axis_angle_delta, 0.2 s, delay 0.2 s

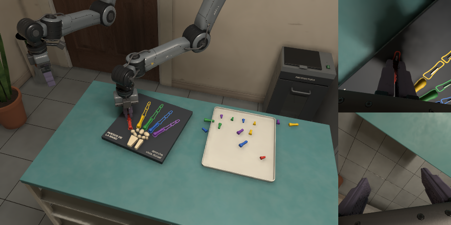R 584 -276 186, 0 1 -100, 52 85 0, 94. L 479 33 35, 1 0 -100, -68 73 -1, 9. Base. Camera 1099 608 892, -60 -36 -72, -51 86 0

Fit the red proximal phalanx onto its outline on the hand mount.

right position: 0.0 0.0 0.1
left position: 0.0 0.0 -0.1; rotation: -0.03 1.00 0.04 0.5; gripper: 2.4
base: 0.0 0.0 0.0
